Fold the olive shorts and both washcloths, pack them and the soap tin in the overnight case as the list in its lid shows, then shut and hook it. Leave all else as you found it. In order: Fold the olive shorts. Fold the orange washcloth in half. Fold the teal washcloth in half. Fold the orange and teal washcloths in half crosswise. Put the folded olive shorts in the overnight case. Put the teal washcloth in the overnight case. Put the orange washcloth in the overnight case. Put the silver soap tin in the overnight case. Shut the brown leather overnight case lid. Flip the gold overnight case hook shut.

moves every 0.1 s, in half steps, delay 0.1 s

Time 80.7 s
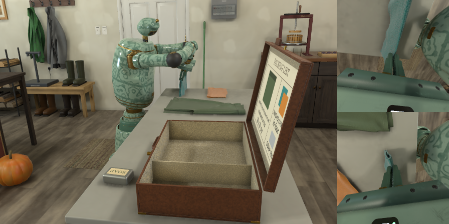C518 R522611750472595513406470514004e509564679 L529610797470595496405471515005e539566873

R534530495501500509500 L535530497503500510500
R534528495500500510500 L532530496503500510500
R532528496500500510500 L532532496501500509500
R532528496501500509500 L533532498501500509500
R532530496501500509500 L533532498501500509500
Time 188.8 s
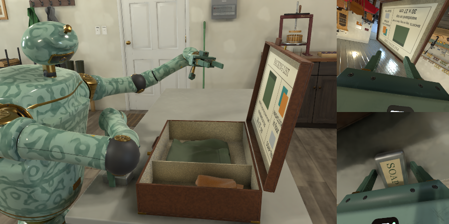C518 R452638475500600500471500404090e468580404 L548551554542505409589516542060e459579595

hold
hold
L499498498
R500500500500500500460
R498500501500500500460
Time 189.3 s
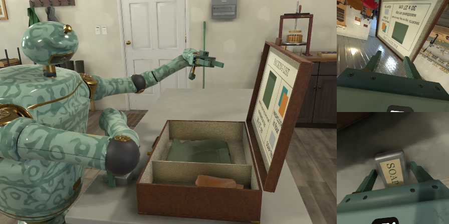C518 R452638475500600500471500404082e468580404 L548551555543503410589517543060e459579595

R497498500500500500460
R499498498500500500490
R500498500500500500490
R500500500500500500490
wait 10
R499498498
R499494498
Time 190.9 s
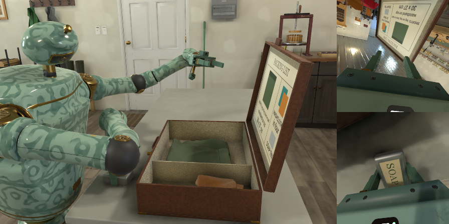C518 R452638474500600500471500404065e468580404 L548551555543503410589517543060e459579595

R499490498
R498488501
R498490501
R500488500
R500488500
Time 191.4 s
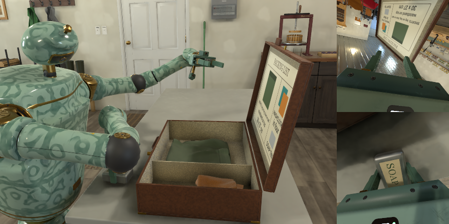C518 R452636474500600500471500404065e469578404 L548551555543503410589517543060e459579595

R499490498
hold
R500496500
hold
hold
R497486500
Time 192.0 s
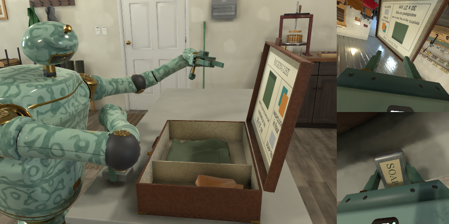C518 R452635474500600500471500404065e469577404 L548551555543503410589517543060e459579595

R497470500
R499454498
R499444498e501458502
R499440498e500456500
R499440498e498452501
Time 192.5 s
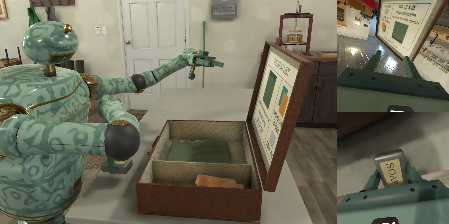C518 R452624474500600500471500404065e469567404 L548551555543503410589517543060e459579595

R500440500e497450500
R500440497e494452499
R504448495500496500500
R509460491500492500500
R513474488498484501500
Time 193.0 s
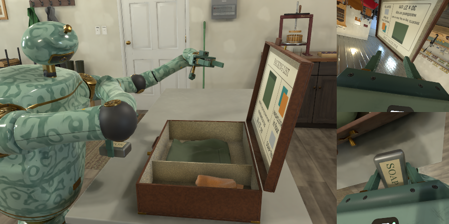C518 R452609473500600501473501404065e468556402 L548551555543503410589517543060e459579595

R520484483499476498500
R520490480499472498500
R522492479500472500500
R525494480500472500500
R525496480500472500500
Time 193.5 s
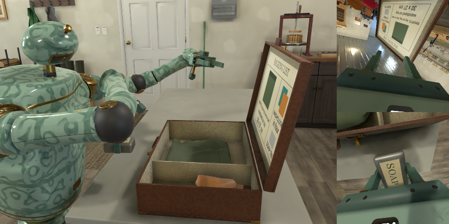C518 R458605469500600500496500400065e467559397 L548551555543503410589517543060e459579595

R522494479500474500500
R522494479500474500500
R523494478499472498500
R523494478499472498500
R522494479500474500500
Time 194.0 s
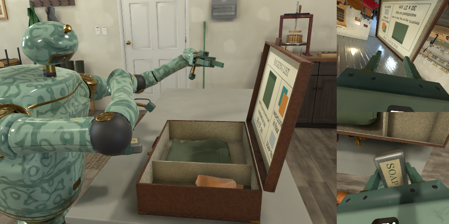C518 R465604463500600500522500403065e466563391 L548551555543503410589517543060e459579595

R522494479500474500500
R525494480500472500500e497522485
R525494480500472500500
R523494481499472498500
R524496482499474498500
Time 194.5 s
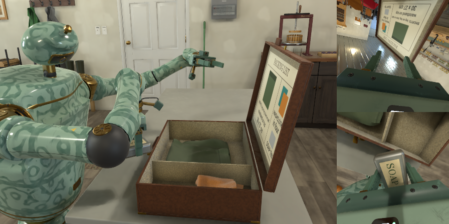C518 R472603457499600500547500412065e465567387 L548551555543503410589517543060e459579595

R525498484500474500500
R527500486500472500500e496504491
R528500487500472500500e497502492
R529500489500474500500e498504494
R531502488500474500500e498504494
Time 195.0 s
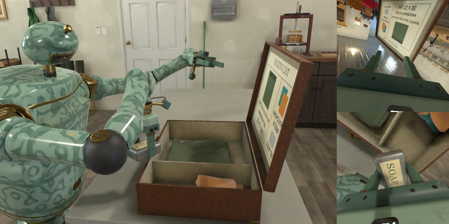C518 R479603453499600500568501427065e464569385 L548551555543503410589517543060e459579595

R531502488500472497500e498504497
R529502489500472497500e498504497
R528502487500472500500e499502498
R529502489500474500500e500506500
R529502489500474500500e500506500
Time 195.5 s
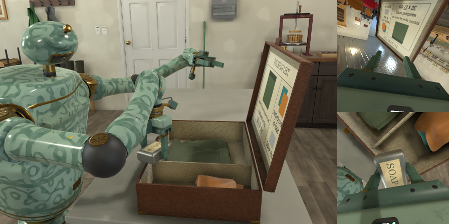C518 R488604450499600500585501447065e464571385 L548551555543503410589517543060e459579595

R529500489499472498500e500502500
R529500489499472498500e501506502
R529500489500474500500e501512504
R529502489500474500500e500508503
R525510490502474499500e500508500
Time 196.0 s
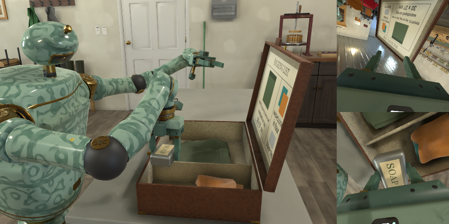C518 R496605446499600500596501471065e464572386 L548551555543503410589517543060e459579595

R521520492502476499500e500518500
R515530494499486498500e500530503
R508540497
R500550500
R498556501
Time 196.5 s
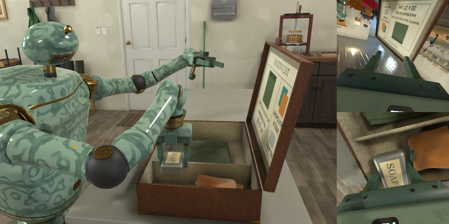C518 R501614445500600500599500484065e464581386 L548551555543503410589517543060e459579595

R498552501
R500544500
R499532498
R497524500
R498526501
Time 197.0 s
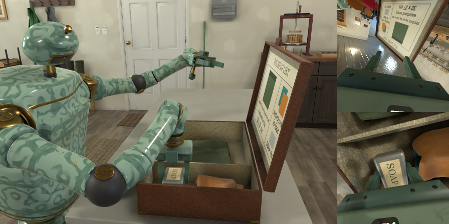C518 R501626445500600499599500484065e461591387 L548551555543503410589517543060e459579595

R498530501
R500530500
R499524498
R497518500502500499500
R498514501
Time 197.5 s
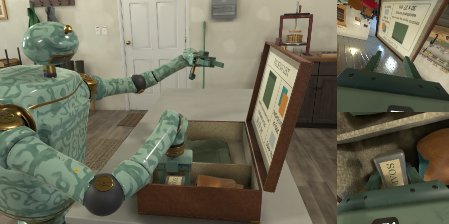C518 R501634445500600500599500484065e459597388 L548551555543503410589517543060e459579595

R500510500
R500508500
hold
hold
hold
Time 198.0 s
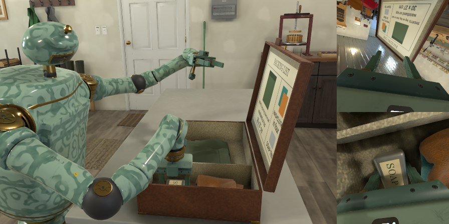C518 R501636445500600500599500484065e459598388 L548551555543503410589517543060e459579595

R499504498
hold
R499506498
hold
hold
R497506500500500500515
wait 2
R500498500500500497500
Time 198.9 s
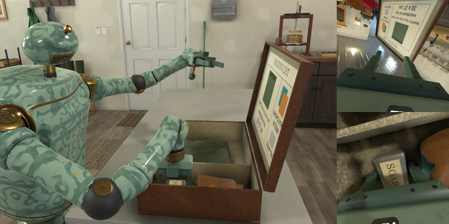C518 R500638445499600500599501484080e459599388 L549551555543503410589517543060e459579595

hold
hold
R500492500
R500480500
R499464498
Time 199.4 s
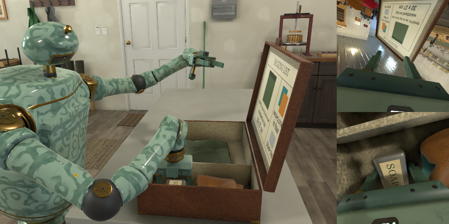C518 R501636445500600500599500484080e459598388 L548551555543503410589517543060e459579595

R497448500
R498440501
R498438501
R498438501
R498438501
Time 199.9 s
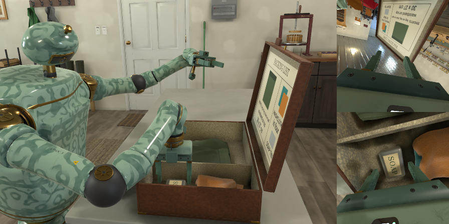C518 R501622445500600500599500484080e463585386 L548551555543503410589517543060e459579595

R499440506500504500500
R502442513500514500500
R503442520498520501500
R502442523498522501500
R502446523500520500500e508454521
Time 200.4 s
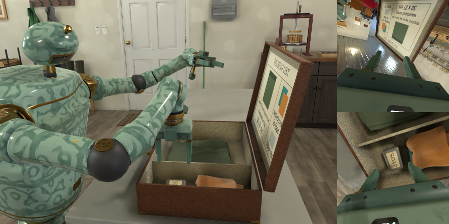C518 R501606448500600500596500474080e466569389 L548551555543503410589517543060e459579595

R501454522502518499500
R502462516500516500500
R501470512500512500500
R500482507
R500492503500502500500
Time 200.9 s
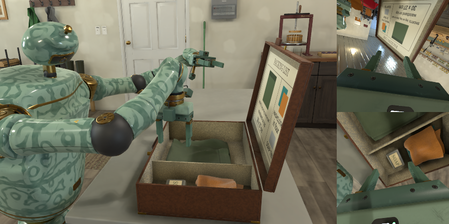C518 R502595453500600500592500460080e467561393 L548551555543503410589517543060e459579595

hold
hold
hold
B500503498
B499510493
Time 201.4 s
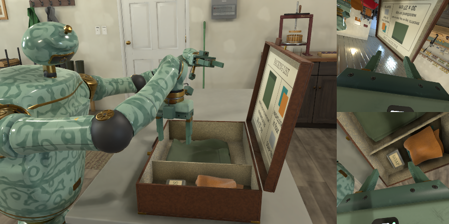C518 R502595453500600500591500459080e467561394 L549551555543503410589517543060e459579596

R498500501 B498517488
R498500504500500500500 B497523484
B496529480
B496535476
B496540472
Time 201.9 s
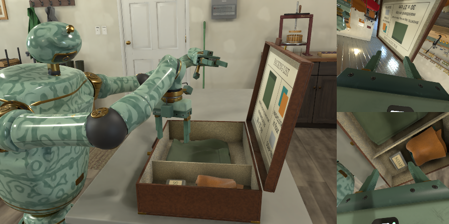C518 R501595458500600500588500453080e461561402 L554551557537503407591517537060e468579604

B495545469
B495548467
B495551465
B495553463
B495554462
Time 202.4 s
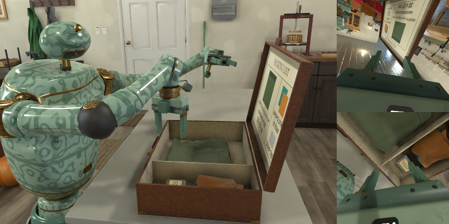C518 R499595469500600500582500442080e453561418 L565551560525503403595517525060e485579617

B495554463
B495554463
B495552465
B495549466
B495545468
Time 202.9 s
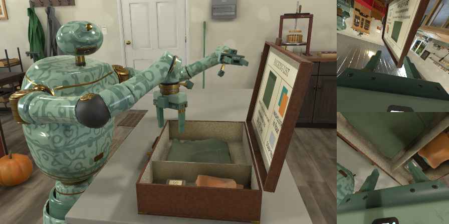C518 R500595481500600500573500432080e447561436 L577551562511503401598517512060e506579629

B495541471
B496537475
B497531479
B497525483
B498518488
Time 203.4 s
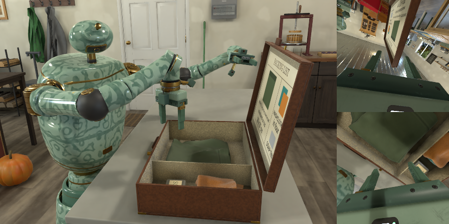C518 R501595488500600500567500425080e444561449 L585551563502503400598517503060e520579636

B499511492
hold
hold
hold
hold
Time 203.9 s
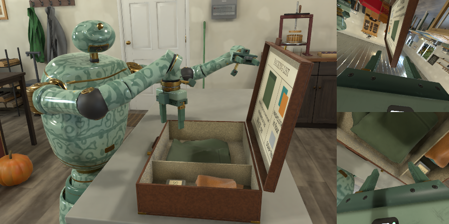C518 R500595489500600500565500424080e443561450 L586551562501503400599517501060e522579636

hold
R491500501500506497460 L501498494
R482500503500512497460 L503498488
R474502504501518494471 L506498481
R468502506501524494500 L509498476
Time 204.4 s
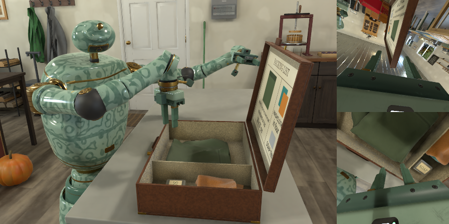C518 R497595490503600500559498419036e441561448 L587551560501503400599517501060e523579634

R463502507501528494500 L510498473
R463502507501528492500 L510496473
R463504507501526492500 L510498473
R463504507501526494500 L510498473
R463504507501526494500 L508498474499498498500
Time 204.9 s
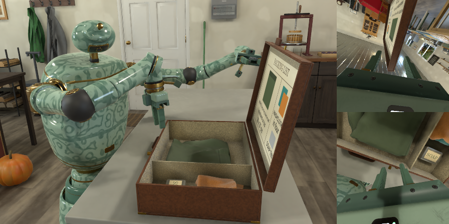C518 R488596492510600499536496407036e434559442 L590551552501503400599517501060e526578627

R464504509501526494500 L508498474
R466506508500526493500 L506498474
R468508506499526491500 L504500472
R469512505497526492500 L502500472
R471516504494524492500 L499498471
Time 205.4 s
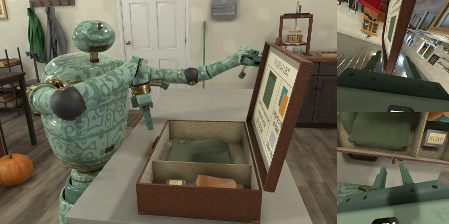C518 R479599494516599495512493401036e429556438 L592551545501502400599517502060e528578621

R471518504493524490500 L500498473
R471516504495524489500 L500500473
R474514502494522492500 L498500474
R477514502495520494500 L498500477
R482510503496514495500 L500500483
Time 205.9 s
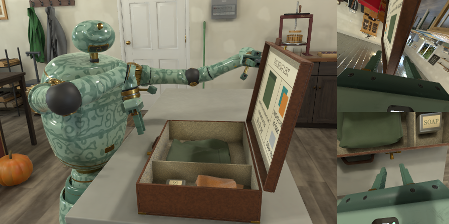C518 R472603494523596485489487401036e427552438 L592551537501502400599517502060e529578617

R487508502498510497500 L500500490
L499498496
hold
hold
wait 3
R500498503
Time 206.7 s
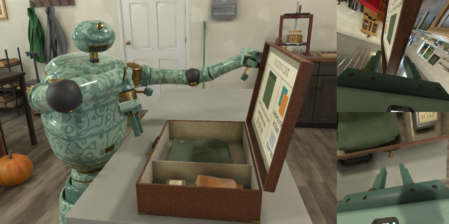C518 R470605494523596483485486402036e427551438 L592551536502502400599517502060e529578616

hold
hold
hold
L498498501500500500480
hold
L496498501500500497500
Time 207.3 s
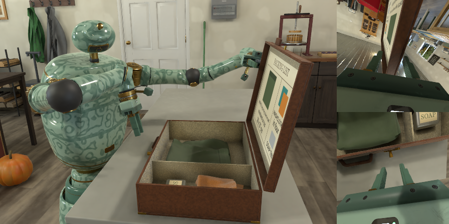C518 R471604495523596483485486402036e428551439 L592551536502502400599517502040e529578616

L491496501
L480494503500502493500
L471490504498504487500
L463488507497504485500
L458488506497504482500
